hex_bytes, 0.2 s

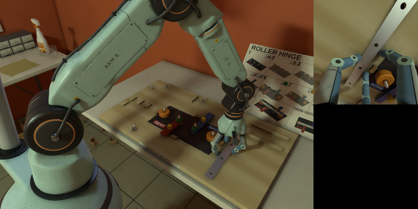R 234 612 592, 3 100 0, -78 2 62, 58, tips 0 -21 147, 39 23 147, -39 23 147. Base. Camera 650, -2 57 82, 100 4 0

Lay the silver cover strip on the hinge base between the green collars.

800800800800800800A088008487EE800800800800800800800800800
